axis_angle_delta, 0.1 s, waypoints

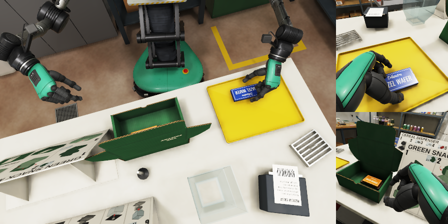R 608 -229 1057, 3 58 -81, 90 34 27, 17, tips 15 24 124, 15 69 125, 7 43 74, -10 40 66, -21 39 59. L 545 364 894, 11 -56 -82, -98 -20 1, 47, tips 15 -4 124, 15 -89 125, 6 -44 74, -10 -40 66, -22 -39 60. Base. Camera 886 104 1635, -33 -7 -94, 1 100 -8

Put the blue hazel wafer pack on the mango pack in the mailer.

right position: 0.0 0.0 0.0; rotation: 0.38 0.71 -0.59 0.8; gripper: 1.7; thumb: 0.0 0.0 0.0; index: 0.0 0.0 0.0; middle: -0.1 0.1 -0.1; ring: 0.0 0.0 0.0; little: 0.0 0.0 0.0
left position: -0.1 0.0 -1.4; thumb: 0.0 0.0 0.0; index: 0.0 0.1 0.0; middle: 0.0 0.0 0.0; ring: 0.0 0.0 0.0; little: 0.0 0.0 0.0
base: 0.1 0.0 0.0
